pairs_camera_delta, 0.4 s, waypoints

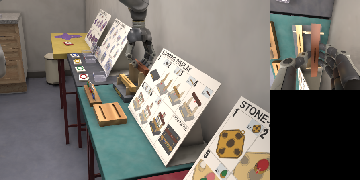R 25 -129 1310, 4 91 42, 95 -17 28, 19, tips 0 -22 176, 30 19 179, 0 20 178, -30 20 178. Base. Camera 1338, 4 -92 -38

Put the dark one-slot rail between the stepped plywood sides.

position x=+0 y=+10 z=+4 grip=-15 thumb thumb_x=+0 thumb_y=+14 thumb_z=-5 index index_x=+0 index_y=-9 index_z=-3 middle middle_x=+0 middle_y=-6 middle_z=-2 ring ring_x=+0 ring_y=-9 ring_z=-3
